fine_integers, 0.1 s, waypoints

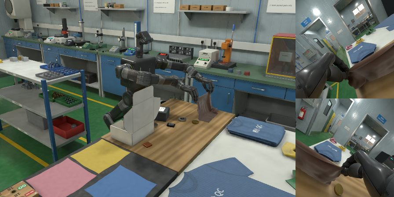R 577 24 978, 46 12 -88, 88 4 47, 0, tips 13 43 125, 20 54 126, 2 51 127, -13 47 122, -27 49 110. L 575 247 979, 47 -5 -88, -88 -1 -47, 0, tips 15 -39 125, 22 -52 126, 5 -52 126, -13 -47 121, -28 -49 110. Base. Camera 1434 -1524 1659, -61 70 -36, 75 66 1
57683,2405,97816,19192,20552,5976,0,1340,4286,12547,1999,5351,12599,191,5066,12651,-1285,4713,12171,-2724,4924,10960,57526,24718,97872,-19662,19662,-5384,0,1495,-3925,12498,2221,-5168,12595,477,-5234,12627,-1283,-4656,12115,-2779,-4871,10952,0,0,0

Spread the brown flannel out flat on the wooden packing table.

54627,2274,94890,19202,20574,5932,0,1752,6998,11405,1945,3940,11976,420,4135,12176,-1285,4708,12172,-2716,4921,10961,54457,24658,95062,-19905,20216,-5797,66,1800,-6743,11232,1973,-3571,11883,494,-4364,12205,-1283,-4651,12116,-2773,-4868,10952,-33,-13,0
